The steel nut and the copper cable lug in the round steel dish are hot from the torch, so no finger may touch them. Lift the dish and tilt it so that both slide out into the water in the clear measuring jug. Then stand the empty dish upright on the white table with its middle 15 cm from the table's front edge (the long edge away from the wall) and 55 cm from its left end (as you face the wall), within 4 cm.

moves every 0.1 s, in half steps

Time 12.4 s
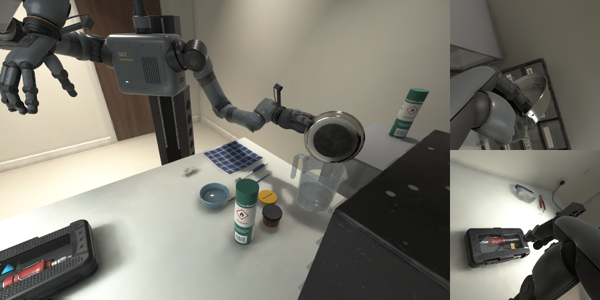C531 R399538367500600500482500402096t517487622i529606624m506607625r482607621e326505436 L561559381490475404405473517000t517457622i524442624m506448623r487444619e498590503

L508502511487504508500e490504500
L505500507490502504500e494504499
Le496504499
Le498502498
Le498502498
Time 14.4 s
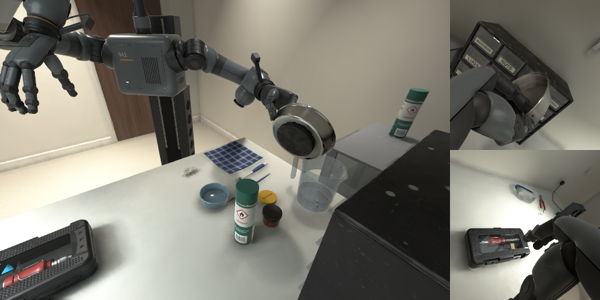C531 R399538367500600500482500402096t517487622i529606624m506607625r482607621e326505436 L532546365463526411407497537000t516458622i524444624m506448623r487444619e533556504

L403492473522540458500e544398469
L403494477520540456500e535402462
L404500479515538455500e523418456
L406500480511534456500e516426447
L408504484509534454500m500510495r500504499
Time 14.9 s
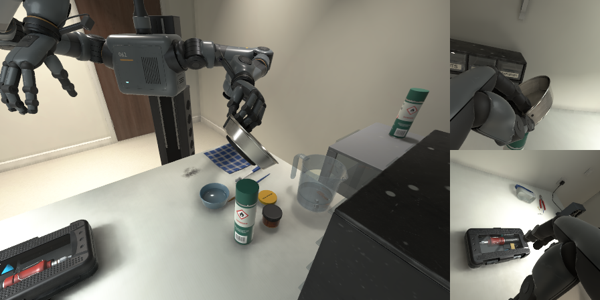C531 R399538367500600500482500402096t517487622i529606624m506607625r482607621e326505436 L503547358454561435433524570000t516458622i524443624m506447623r487443620e541531493

L411506490505536455500
L415512503501538457500
L422526516498542462500e499488478
L428538531495546468500m500511494r500506498e502504498
L432548545492548475500e499510508
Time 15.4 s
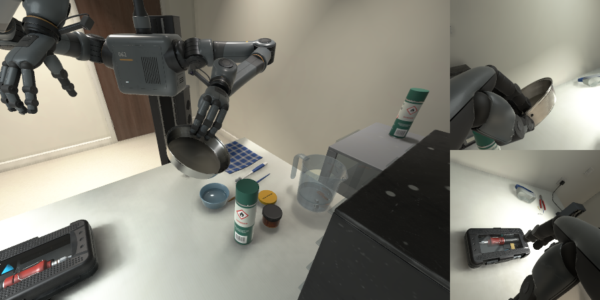C531 R399538367500600500482500402096t517487622i529606624m506607625r482607621e326505436 L482555362458577453477542588000t516458622i524443624m506447624r486442621e542523484

L437558552490552477500
L442562554489554479500
L445564551487554484500
L449564548486552486500t507462477i497531481r500507497
L452566542484554486500
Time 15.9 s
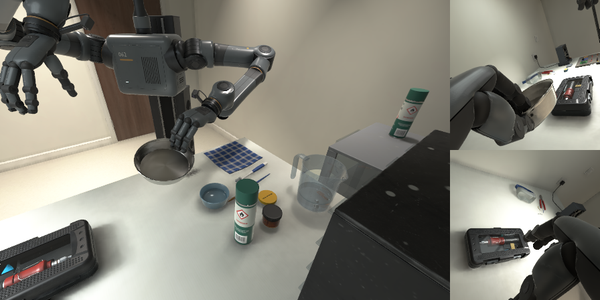C531 R399538367500600500482500402096t517487622i529606624m506607625r482607621e326505436 L466574376453581466529550581000t516458622i524443624m506447624r486442621e542530486

L455564535484554486500
L458566531482554489500
L459566525480554491500
L460568516481550493500
L465568510483544495500
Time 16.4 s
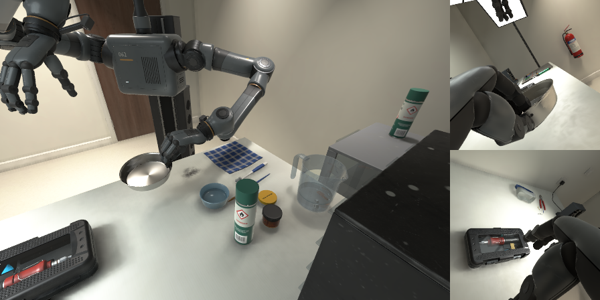C531 R399538367500600500482500402096t517487622i529606624m506607625r482607621e326505436 L454593383448582477568556548000t516458622i524443624m506447624r486442621e540540477

L473570506487532494500
L480570503493520491500
L488566502500506490500
L494556501504494489500
L496542501504490489500
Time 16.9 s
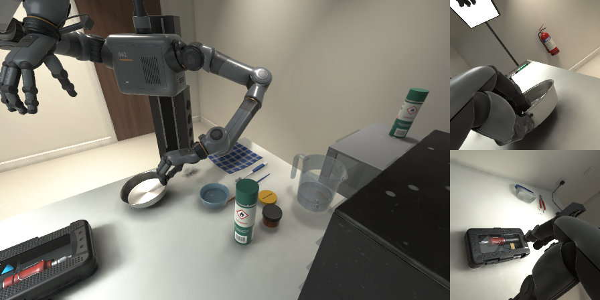C531 R399538367500600500482500402096t517487622i529606624m506607625r482607621e326505436 L451611384455587480577549540000t516458622i524444624m506447624r486442621e537549469

L498526500502490490500r500508496
L498514500503494493500
L498508502502496498500
L500504500500498498500
hold
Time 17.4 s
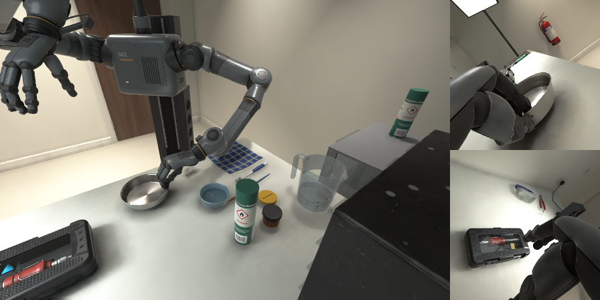C531 R399538367500600500482500402096t517487622i529606624m506607625r482607621e326505436 L450614384459589480578545544000t516458622i524444624m506447624r486443621e536549468

hold
hold
L500502500504500497500t503479490i499516492m500505497r500504498
L498502500505500493500t499500500i500501500m500501500r500500501
L498502500507500491500t500501500i500499500m500499500r500499500
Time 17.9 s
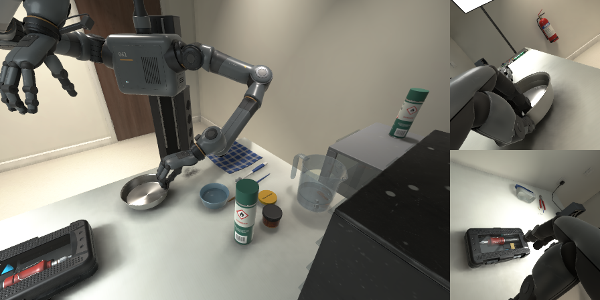C531 R399538368500600500482500402096t517487622i529606624m506607625r482607621e326505436 L450614384462591482579542545000t516460623i524443624m506446624r486442621e537547466

L500502500507500493500t500501500i500499500m500498500r500498500
L500502500505500493500t500501500i500499500m500498500r500497499
L500500500505500493500t500502500i500498500m500498500r500497500
L502494502503500493500t500510500i501491500m500490500r499492500
L502484502503500495500t500516501i502484500m500487500r499488500
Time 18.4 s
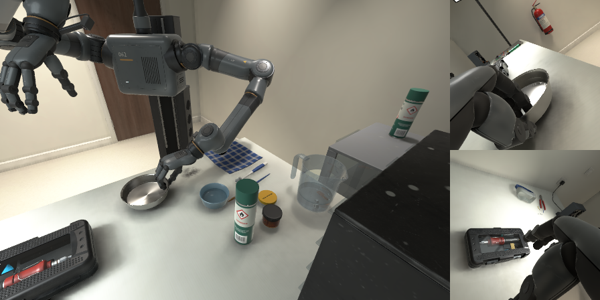C531 R399538367500600500482500402096t517487622i529606624m506607625r482607621e326505436 L451614384468594486581535547013t516466623i525435624m506439624r486435621e537541461

L503470504503500495500t500519501i502482500m500483500r499484500
L502452502505500493500i501490500r499490500
L498432500507500491500i500498500r500496500
L495416497508500489500i500502500
L491410495510502488500
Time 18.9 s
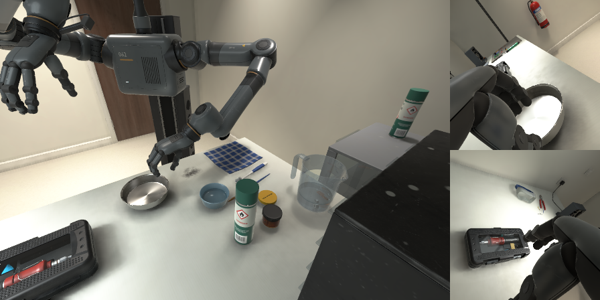C531 R399538367500600500482500402096t517487622i529606624m506607625r482607621e326505436 L451599384474596490583527549042t516482624i526423625m506424624r485423621e537523457

L491416493508502489500
L493438493507500491500
L495460495
L498480498
L500494500502500500500
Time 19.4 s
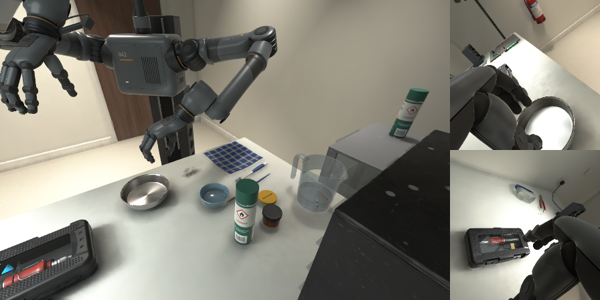C531 R399538367500600500482500402096t517487622i529606624m506607625r482607621e326505436 L449584383481598495585519550042t516482624i526424625m506424624r485423621e535513456

hold
hold
hold
hold
hold
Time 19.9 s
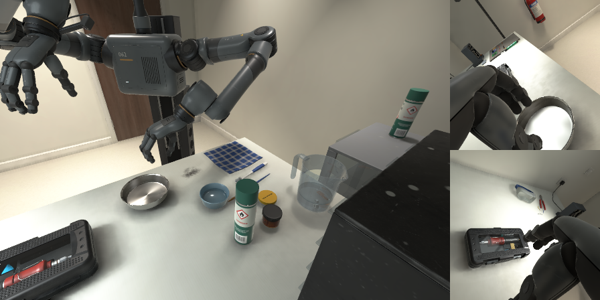C531 R399538367500600500482500402096t517487622i529606624m506607625r482607621e326505436 L449584383481598496585519550042t516482624i526424625m506424624r485423621e535513456

L500500498
hold
hold
hold
hold
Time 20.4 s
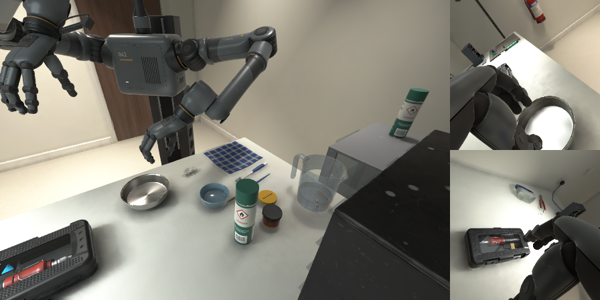C531 R399538367500600500482500402096t517487622i529606624m506607625r482607621e326505436 L449585382481598496585519550042t516482624i526424625m506424624r485423621e535513456

hold
hold
hold
hold
hold
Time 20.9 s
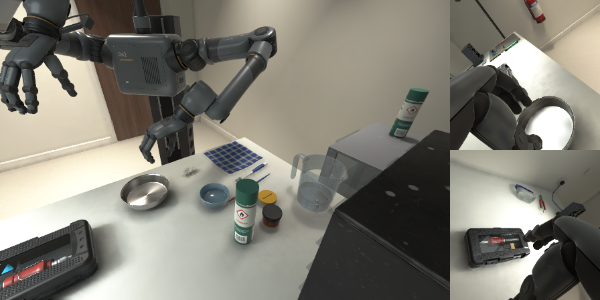C531 R399538367500600500482500402096t517487622i529606624m506607625r482607621e326505436 L449585382481598496585519550042t516482624i526424625m506424624r485423621e535513456

hold
hold
hold
hold
hold
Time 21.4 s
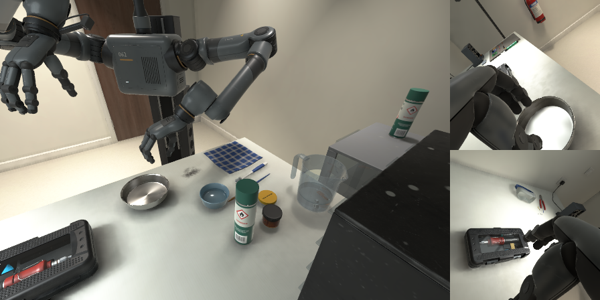C531 R399538367500600500482500402096t517487622i529606624m506607625r482607621e326505436 L449585382481598496585519550042t516482624i526424625m506424624r485423621e535513456

done
